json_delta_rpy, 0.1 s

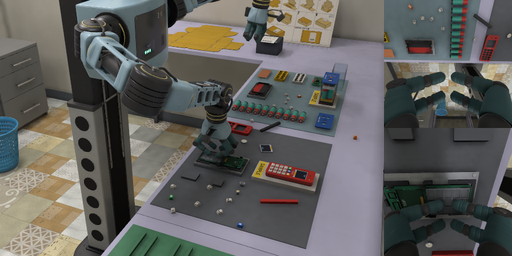R 363 -79 815, -3 10 -99, -100 1 3, 14, tips 19 -15 108, 19 15 109, -19 11 108, -19 -12 108. L 350 338 1050, -12 0 -99, 0 -100 0, 7, tips 19 12 109, 19 -12 109, -19 -12 109, -19 12 109. Base. Camera 713 -1099 1492, -34 81 -48, 92 39 0

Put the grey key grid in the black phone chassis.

{"right": {"position": {"x": 1.6, "y": -1.1, "z": 8.6}, "rotation": {"roll": 0.2, "pitch": 0.1, "yaw": 0.0}, "grip": 0.14}}
